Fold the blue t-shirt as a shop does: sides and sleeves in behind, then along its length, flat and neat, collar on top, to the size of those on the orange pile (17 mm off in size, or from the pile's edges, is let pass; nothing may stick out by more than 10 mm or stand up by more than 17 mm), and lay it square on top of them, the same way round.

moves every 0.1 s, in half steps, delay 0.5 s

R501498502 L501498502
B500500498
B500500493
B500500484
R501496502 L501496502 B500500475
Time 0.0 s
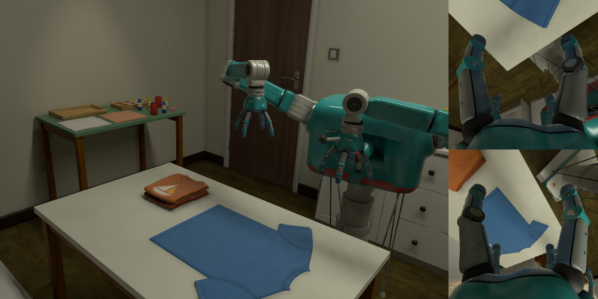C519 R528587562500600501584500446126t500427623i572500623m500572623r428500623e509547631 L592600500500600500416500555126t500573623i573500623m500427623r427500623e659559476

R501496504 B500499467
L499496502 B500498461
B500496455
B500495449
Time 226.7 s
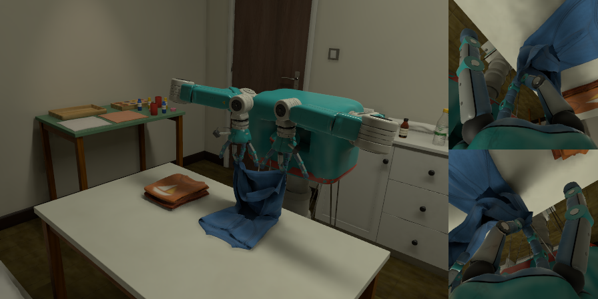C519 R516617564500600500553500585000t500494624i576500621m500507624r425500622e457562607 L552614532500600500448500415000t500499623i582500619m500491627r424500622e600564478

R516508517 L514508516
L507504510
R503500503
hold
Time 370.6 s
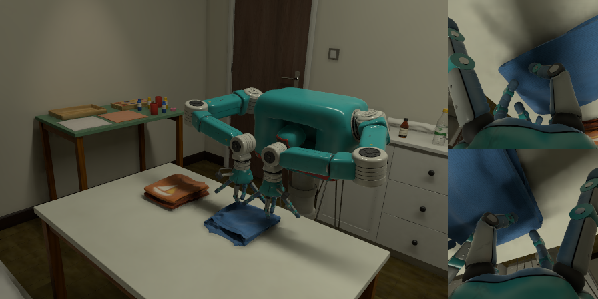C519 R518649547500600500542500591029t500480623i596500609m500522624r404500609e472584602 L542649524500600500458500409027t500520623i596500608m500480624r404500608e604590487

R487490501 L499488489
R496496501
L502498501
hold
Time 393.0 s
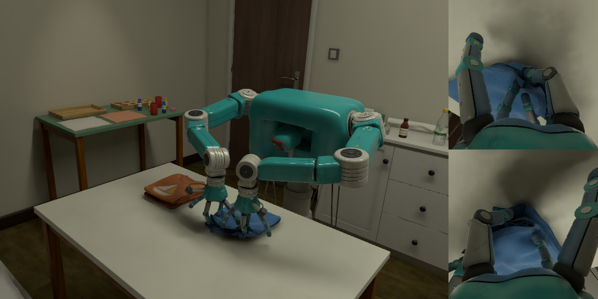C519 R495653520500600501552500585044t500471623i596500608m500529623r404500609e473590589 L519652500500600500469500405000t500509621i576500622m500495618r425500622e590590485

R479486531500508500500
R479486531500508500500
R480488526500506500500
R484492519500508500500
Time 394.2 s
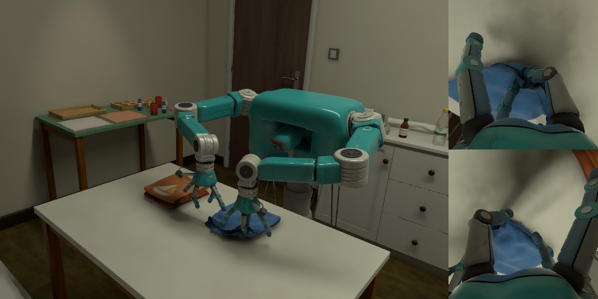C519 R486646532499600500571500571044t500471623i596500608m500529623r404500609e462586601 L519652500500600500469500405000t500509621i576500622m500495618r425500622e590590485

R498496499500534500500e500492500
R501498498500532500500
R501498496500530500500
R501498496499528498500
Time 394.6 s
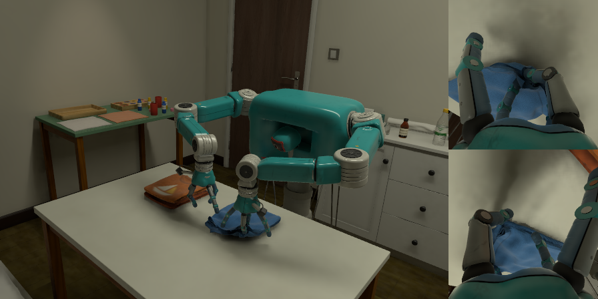C519 R485646532500600501587500550044t500471623i596500608m500529623r404500609e462586601 L519652500500600500469500405000t500509621i576500622m500495618r425500622e590590485

R504500495499526498500
R507502491499524496500
R510504488499524496500
R508506486499524496500
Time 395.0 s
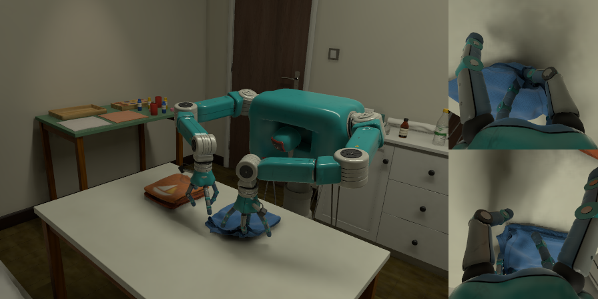C519 R484646531500600501596500527044t500471623i596500608m500529623r404500609e462585601 L519652500500600500469500405000t500509621i576500622m500495618r425500622e590590485

R511506482501524498500
R513508483501524498500
R516508481499524496500
R515508483499522496500
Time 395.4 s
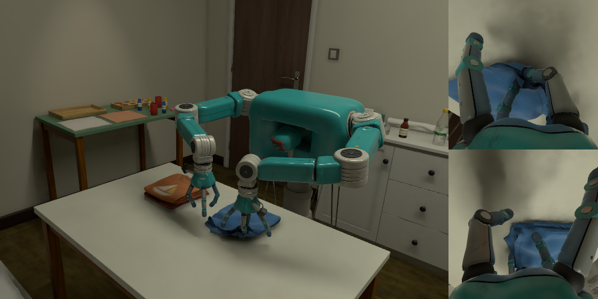C519 R485646529503600500600497507044t500471623i596500608m500529623r404500609e463587600 L519652500500600500469500405000t500509621i576500622m500495618r425500622e590590485

R510504488499514498500
hold
hold
hold
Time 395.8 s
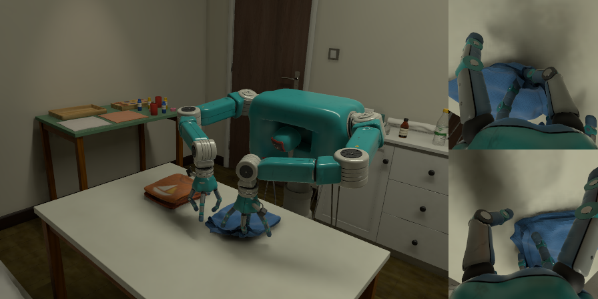C519 R488649525505600500599495488044t500471623i596500608m500529623r404500609e466588596 L519652500500600500469500405000t500509621i576500622m500495618r425500622e590590485

R501502502500502500500
R503508503500504500500
R506512502499506498500
R506514502499506498500
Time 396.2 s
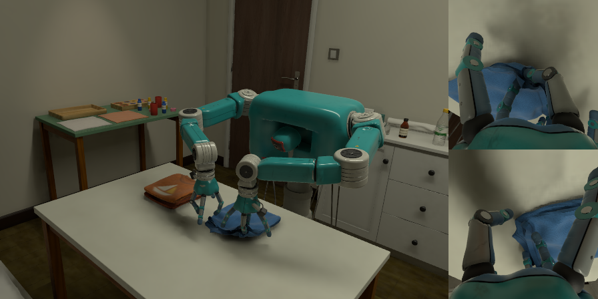C519 R489650523507600499598493480044t500471623i596500608m500529623r404500609e468590595 L519652500500600500469500405000t500509621i576500622m500495618r425500622e590590485

R504516501499506498500
R504516501499506496500
R504512501499506498500
R504510501499506498500
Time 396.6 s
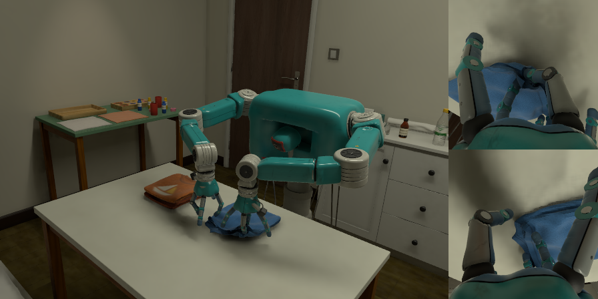C519 R490651523507600499597493478044t500471623i596500608m500529623r404500609e468591595 L519652500500600500469500405000t500509621i576500622m500495618r425500622e590590485

hold
Rm500500501
hold
hold
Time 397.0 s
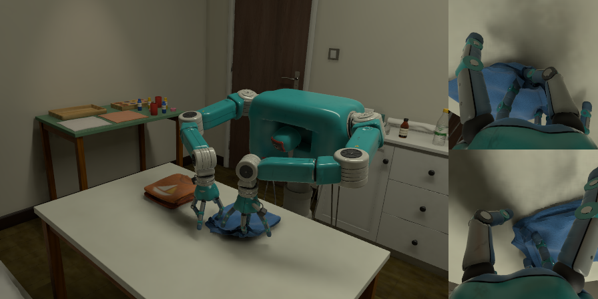C519 R490655523510599498596490473044t500471623i596500608m500529623r404500609e468594595 L519652500500600500469500405000t500509621i576500622m500495618r425500622e590590485

hold
R502500501
R502502501
R501502502m500502500
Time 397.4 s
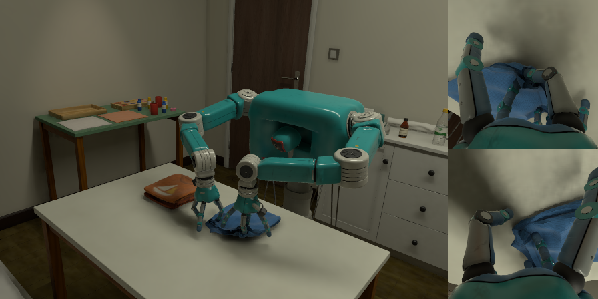C519 R491656523511599497595489471044t500471623i596500608m500528622r404500609e468595596 L519652500500600500469500405000t500509621i576500622m500495618r425500622e590590485

R501502502m500502501
hold
R502504501m500503501
hold
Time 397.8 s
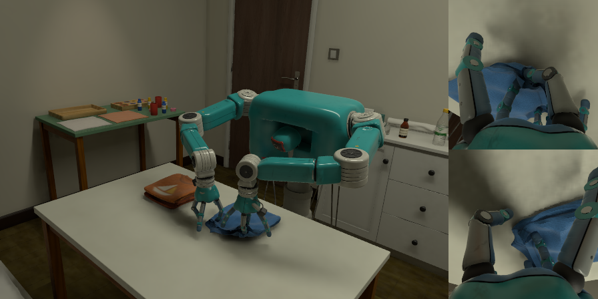C519 R491657523511599497595489471043t500471623i596500608m500528623r404500609e468595596 L519652500500600500469500405000t500509621i576500622m500495618r425500622e590590485

hold
hold
Rm500504502
hold
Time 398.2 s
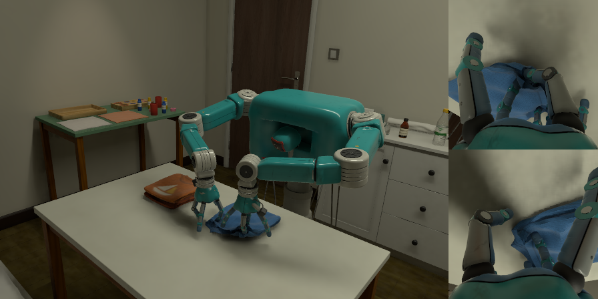C519 R491657523511599497595489471043t500471623i596500608m500528623r404500609e468595596 L519652500500600500469500405000t500509621i576500622m500495618r425500622e590590485

hold
R502506501499500498500t500505500m500497501
R504506501498500493500m500496501
R506506502498500493500m500496501
R506506500499500496500t500504500m500496500
R506506500499500496500t500504500m500496500
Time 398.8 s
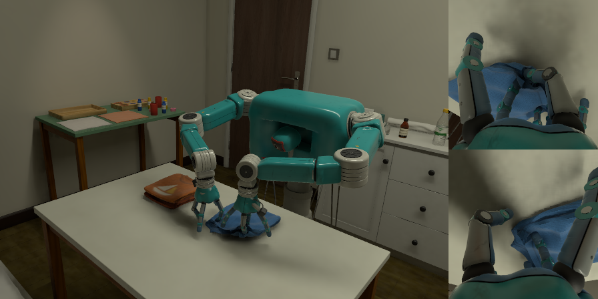C519 R491657523511599497595488471043t500471623i596500608m500528623r404500609e468595596 L519652500500600500469500405000t500509621i576500622m500495618r425500622e590590485

R508506500499500496500t500504500m500496500
R508506500500500494500t500504501m500497501
R508506500498500493500t500503501m500497501
R506506500498500493500t500503501m500498501
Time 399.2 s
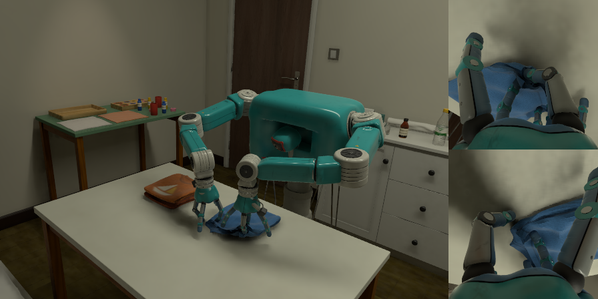C519 R491657523515599495595484472035t500476623i596500608m500524623r404500609e467596597 L519652501500600500469500405000t500509621i576500622m500495618r425500622e590590485

R508508500t500504500m500497501
R508508500499500496500t500504500m500497501
R508508500t500504501m500497501
Rt500503501m500498502
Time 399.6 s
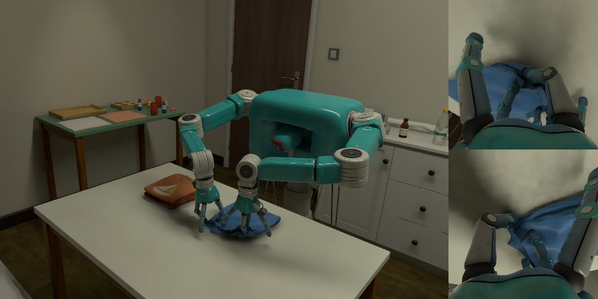C519 R493657523519598494594480472024t500481622i596500608m500519622r404500609e467597597 L519652500500600500469500405000t500509621i576500622m500495618r425500622e590590485

Rt500504500m500497501
Rt500505500m500502501
Rt500506500
Rt500506500
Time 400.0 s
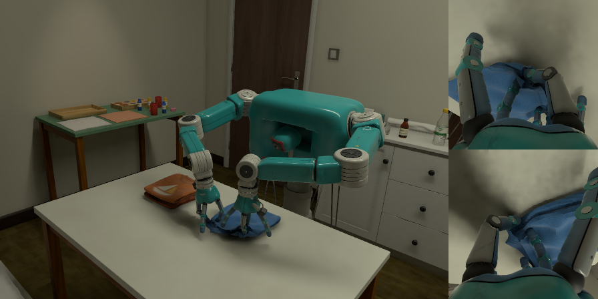C519 R494657522522597493593476472014t500486622i596500608m500514622r404500609e467598597 L519652500500600500469500405000t500509621i576500622m500495618r425500622e590590485

Rt500506499
Rt500507499
Rt500506497m500495498
Rt500514491i497500503m500482491r502500502
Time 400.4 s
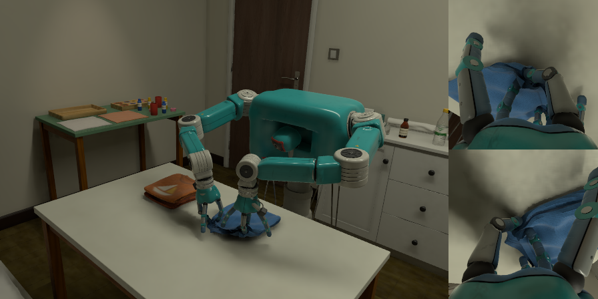C519 R494657522523597493593476472009t500489624i596500608m500512622r404500609e467598597 L519652501500600500469500405000t500509621i576500622m500495618r425500622e590590485

Rt500521484i495500504m500472482r504500504
Rt500521484i495500504m500470480r505500504
R501506502i495500504r505500504
R501506502501500502500i495500504m500472481r505500504
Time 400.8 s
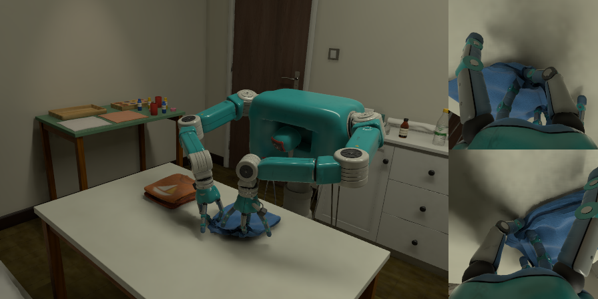C519 R494657522523597492593476472007t500494624i596500608m500514622r404500609e467598597 L519652501500600500469500405000t500509621i576500622m500495618r425500622e590590485

R501502502503500505500i495500504r505500504
R501500502503500505500i494500504r506500504
R504496501502498507500i494500504r506500504
R504492501504498509500i494500504r505500503
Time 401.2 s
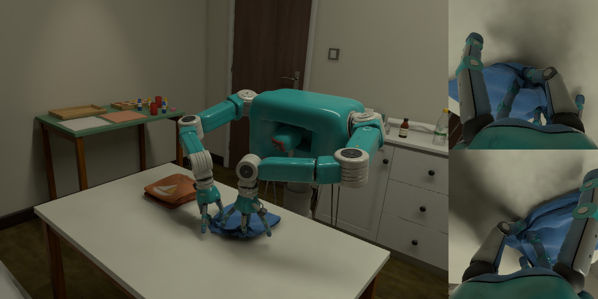C519 R494657522523597492593475472001t500497622i592500612m500512621r407500611e467598597 L519652500500600500469500405000t500509621i576500622m500495618r425500622e590590485

R504488501504498509500i494500503r506500503
R503486503502498509500
R503484503502498509500i497500502r504500502
R504486501504498509500i496500502r505500502
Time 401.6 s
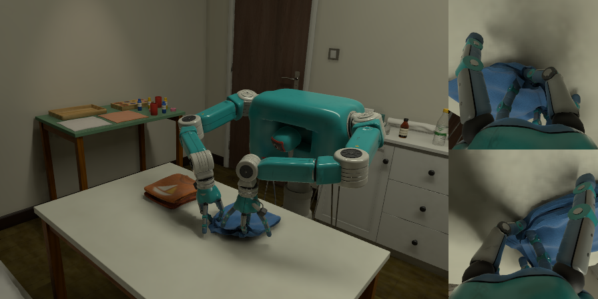C519 R494657522521597493593478472001t500497622i587500616m500512621r413500616e468598597 L519652500500600500469500405000t500509621i576500622m500495618r425500622e590590485

R504488501502498507500
R502488501501498504500i499500500
Ri499500500
R502496501501500502500i499500500
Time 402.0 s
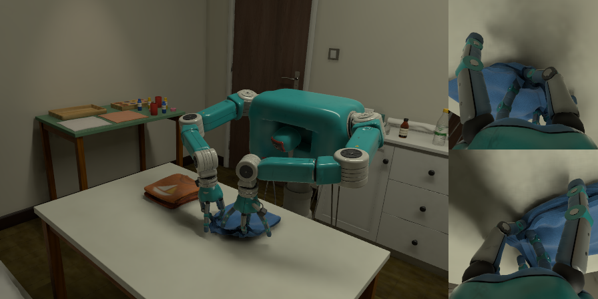C519 R495655522515599496595484473001t500497622i580500620m500512621r420500620e468596595 L519652500500600500469500405000t500509621i576500622m500495618r425500622e590590485

hold
hold
R501494502496496499500 L502494501501506502500
R503490503494492498500 L502490501503512505500
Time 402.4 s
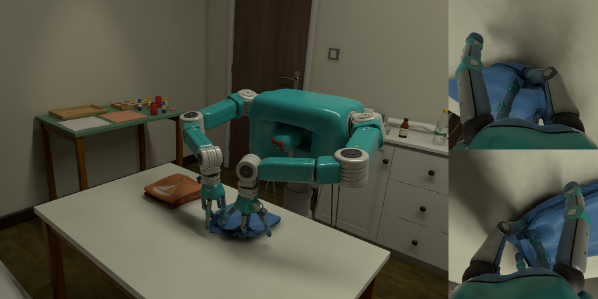C519 R495653523510599498596490475001t500497622i576500622m500511621r424500621e469593594 L519652500500600500469500405000t500509621i576500622m500495618r425500622e590590485

R501488502494490498500 L501490502503514505500
R502488501494490498500 L503490503503514505500
R502488501494492498500 L504490501503514505500
R503488503494490498500 L502490501502514507500
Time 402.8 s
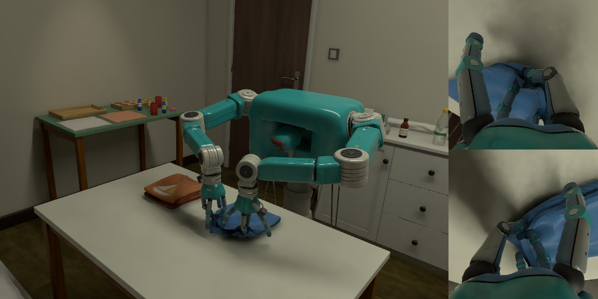C519 R495653522509600498596491474001t500497622i575500622m500511621r424500621e470593593 L519652500500600500469500405000t500509621i576500622m500495618r425500622e590590485

R501488502494490498500 L501488502504514507500
R501488502494492498500 L501488502505514505500
R503486503494490498500 L502488501503514505500
R501486502494490498500 L503490503503514505500
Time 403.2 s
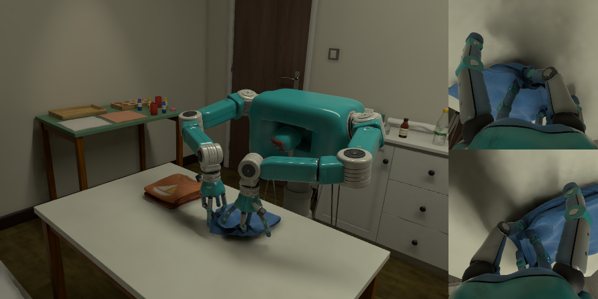C519 R495651522510599495598489481001t500497622i575500622m500511621r424500621e468593595 L519651501496600503459501409000t500509621i576500622m500495618r425500622e592590483

R502488501494490498500 L503490503503514505500
R502488501494490498500 L502488501503514505500
R501488502496490499500 L502488501502514507500
R503488503496490499500 L503488503504514507500
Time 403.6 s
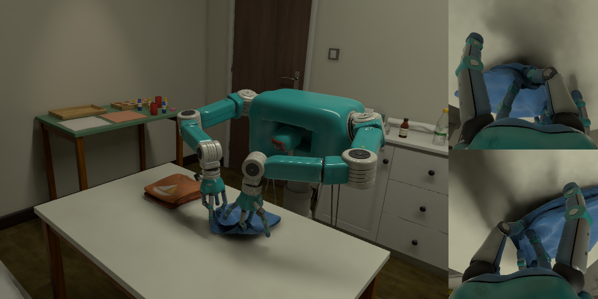C519 R496649523512599491598487489001t500497622i575500622m500511621r424500621e466592597 L519649501492600506450501414000t500509621i576500622m500495618r425500622e594590482

R503486503494486500500 L503490503503512505500
R501486502494480500500 L503490503501512504500
R501488502494476500500 L501488502501512504500
R504488501493476502500 L502488501500512506500
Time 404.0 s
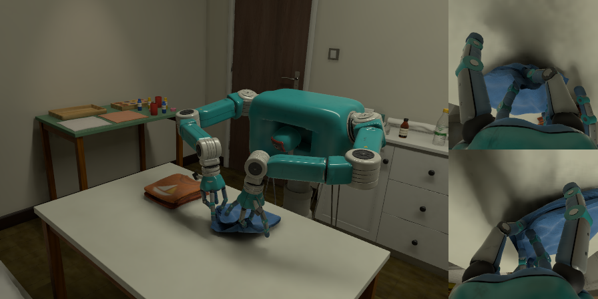C519 R496647522514598487599485497001t500497622i575500622m500512621r424500621e465592599 L520647501489599509441501420000t500509621i576500622m500495618r425500622e596590481

R504488501493476502500e497490503 L503488503500512506500
R503488503493476502500 L503486503501512504500
R503486503493476502500 L503486503501514504500
R501488502493476502500 L503488503500514506500
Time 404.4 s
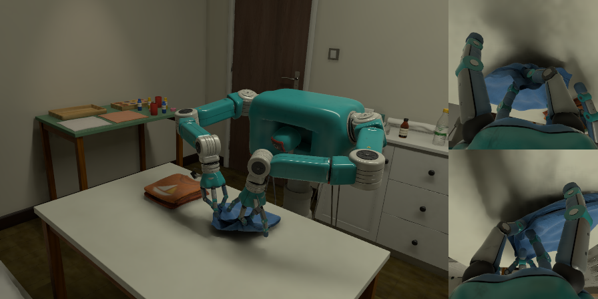C519 R496645523516598485598485509001t500497622i575500622m500512621r424500621e464591600 L520645501486598512433500426000t500509621i576500622m500495618r425500622e599590480

R504486501493476502500 L503488503500512506500
R503486503493476502500 L503488503501512504500
R503486503493476502500 L503488503501512504500
R503488503493476502500 L503488503500512506500
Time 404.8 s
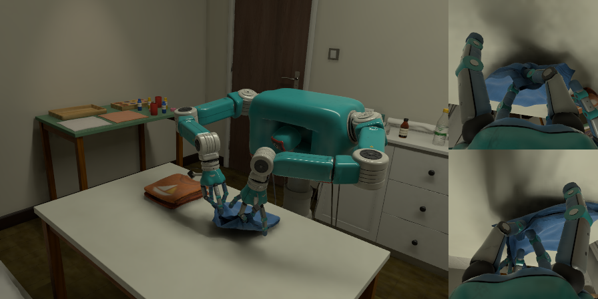C519 R497643523518597483595487528001t500497622i575500622m500512621r424500621e463590601 L520643502483598514426497432000t500509621i576500622m500495618r425500622e600589480

R504488501493476502500 L503486503500512506500
R503488503495478503500 L503486503501512504500
R503490503498486501500 L501492502501508502500
L501496502
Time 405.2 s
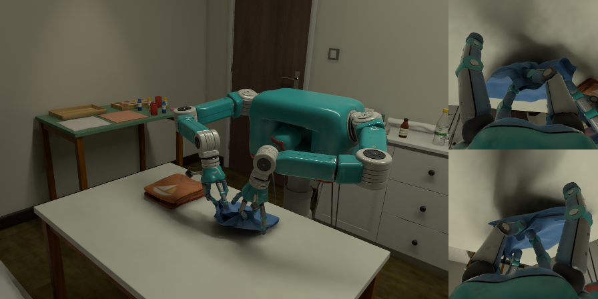C519 R497640523520596481589491545001t500497622i575500622m500511621r424500621e462589602 L521641502481597516420494440000t500509621i576500622m500495618r425500622e602589479

hold
hold
hold
hold
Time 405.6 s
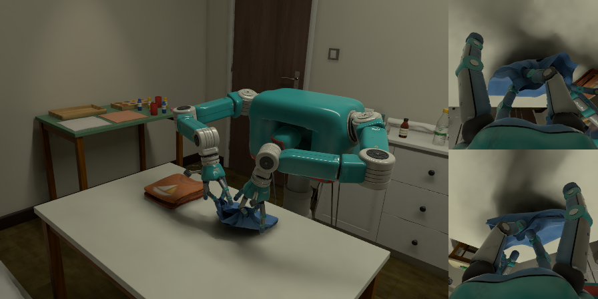C519 R498638523521596480579495561001t500497622i575500622m500511621r424500621e461589603 L521639503479596519415491448000t500509621i576500622m500495618r425500622e604588478

hold
R501494502 L501494502
R503492505 L503490503
R503486505 L505486504
R505482505 L507484506
R506480508 L509480507
R506478510500498500500 L508478508
R507476510 L510476509
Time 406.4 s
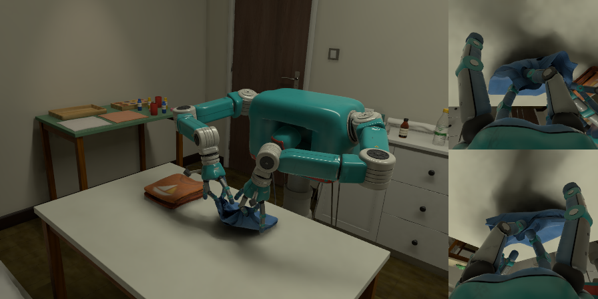C519 R498638524522596481578495562001t500497622i575500622m500511621r424500621e461589603 L521638503479596519415491449000t500509621i576500622m500495618r425500622e604588478

R509474511 L512474510
R509474511500498500500 L512472510
R509474513 L509474511
R509474513498498501500 L509474511
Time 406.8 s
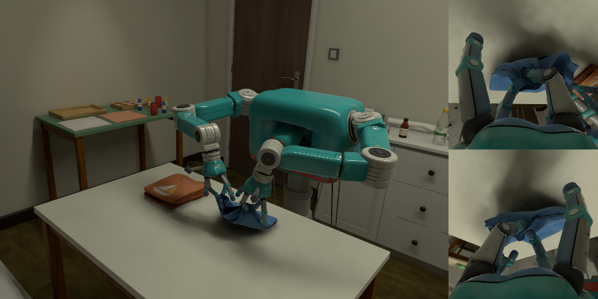C519 R499635525522596481578495562001t500497622i575500622m500511621r424500621e461587603 L522635504478596519415491449000t500509621i576500622m500495618r425500622e605587478

R511474513 L511474511
R511474513500498500500 L513474512
R511476513 L511474511499500502500
R511476513500498500500 L511474513
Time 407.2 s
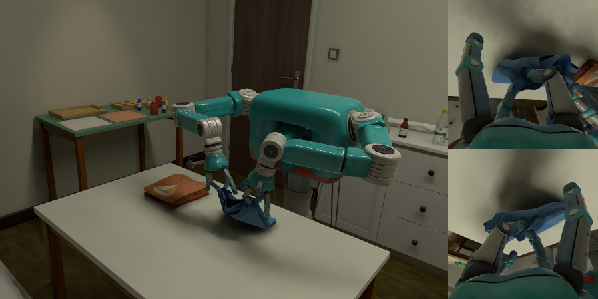C519 R500630527522596481577495564001t500497622i575500622m500511621r424500621e460585604 L524630505478596519415491449000t500509621i576500622m500495618r425500622e606584477

R513474514 L515476514
R514474516500498500500 L516476517
R514476516 L514476516
R512476516500498500500e496482505 L512476516
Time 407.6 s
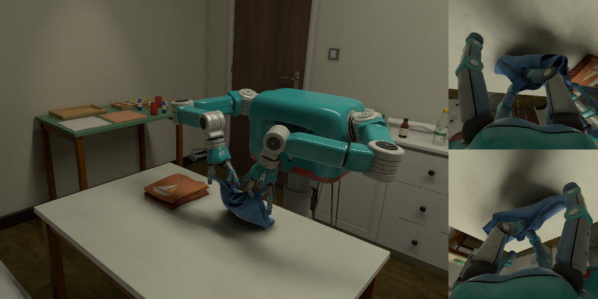C519 R502625529522596480576496564001t500497622i575500622m500511621r424500621e459583606 L526626507478596519415491449000t500509621i576500622m500495618r425500622e608582477

R512476516 L513474514
R513476514500498500500 L513474514
R513474512 L511476511
R509474511500498500500 L510476509
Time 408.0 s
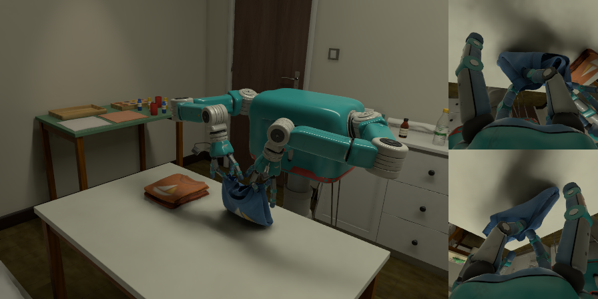C519 R504620532522596480575496566001t500497622i575500622m500511621r424500621e458580606 L529620510478596519415490449000t500509621i576500622m500495618r425500622e609579476

R506476508 L508474508
R507474506 L506474508
R507474506 L505474505
R505474505499498502500 L505474505
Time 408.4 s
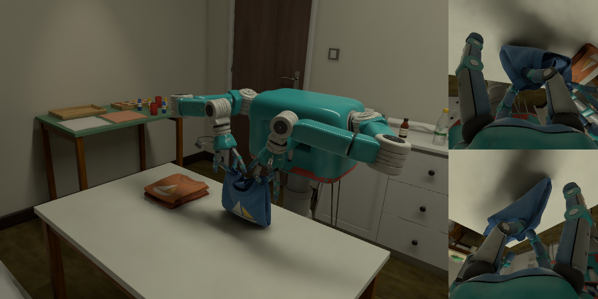C519 R507615536522596481575496567001t500497622i575500622m500511621r424500621e458577607 L532615513478596519415490449000t500509621i576500622m500495618r425500622e610576476

R505474505 L505474505
R505472505 L505472505
R503472505 L505472505
R503474503 L503474505
